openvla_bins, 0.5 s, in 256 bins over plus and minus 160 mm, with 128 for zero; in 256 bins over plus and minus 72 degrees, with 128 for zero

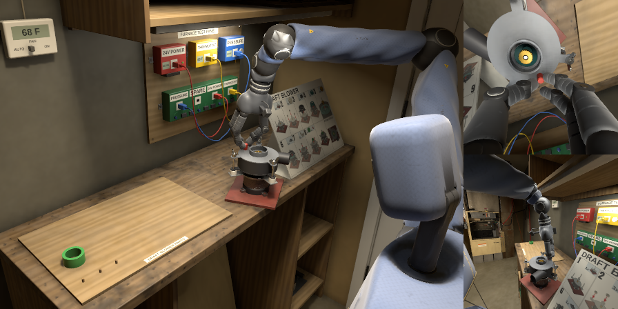R 43 -45 1254, -21 82 54, -92 3 -40, 5, tips 0 -16 176, 15 13 178, -15 9 177. Base. Camera 654, 4 -91 -42

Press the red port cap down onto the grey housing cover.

128 126 127 128 128 128 5 128 127 128 128 130 129 128 128 128 128 128 128
